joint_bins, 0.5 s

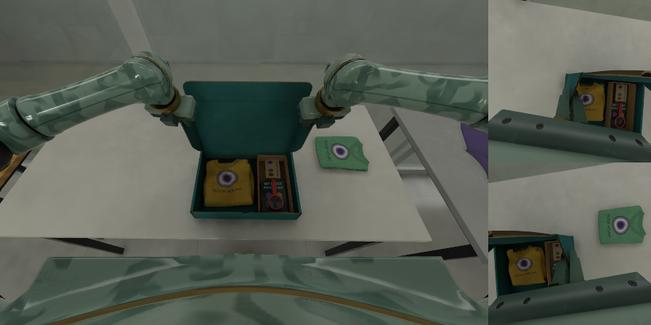R joints 83 46 -92 111 87 -88 88, 496 -191 287, 38 3 -92, 11 -99 1, 4. L joints 70 42 -74 109 87 -101 88, 502 174 289, 38 -4 -92, -13 -99 -1, 4. Torso joints 468. Base. Head 0 57. Camera 100 0 692, 54 0 -84, 0 -100 0

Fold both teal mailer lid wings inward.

136 116 116 131 127 113 200 12 132 118 120 131 126 109 199 12 127 128 128 128 128 128
